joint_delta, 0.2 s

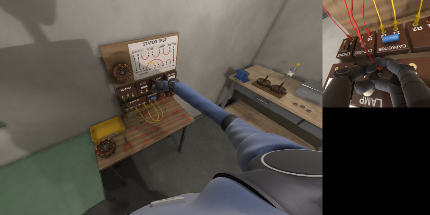R joints 38 37 -37 99 -41 -67 1, 967 -292 277, 75 -15 -65, 19 98 0, 0, tips 0 -10 166, 15 5 171, -15 -25 120. Torso joints 933. Base. Head -20 45. Camera 132 -35 930, 66 -23 -72, -34 -94 0

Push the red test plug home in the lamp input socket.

R502500497498505503498500t500499497i500496500m500500500 B500500500
